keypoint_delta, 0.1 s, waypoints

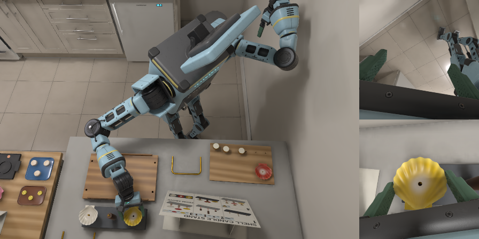R -251 1271 132, 10 81 -58, -98 0 -18, 89. L 455 1004 1061, -1 100 1, -73 0 -68, 110. Base. Camera 1378, -2 89 45, 100 2 0

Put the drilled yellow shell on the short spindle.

R502510494495501499504501502 L498499502503501498502500499 B500500500
